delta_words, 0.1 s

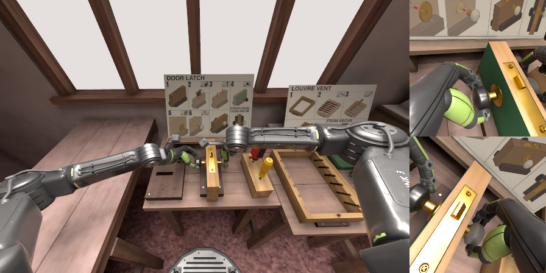R 91 499 363, 5 98 -17, -1 17 98, 40, tips 15 21 124, 24 76 125, 7 76 125, -10 42 56, -22 41 51. L -33 504 362, 71 69 -14, 1 -22 -98, 39, tips 15 -19 124, 23 -74 126, 7 -73 125, -10 -43 56, -22 -42 51. Base. Head 0 43. Camera 592, 0 69 72, 100 0 0

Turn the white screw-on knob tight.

R right 1 away 2 tipnear 10 close 15t503522495i499492499m500490498r499501499l500500500 L right 0 ccw 1 close 15t505471493i497518495m499515495r500500500l500500500 B500500500
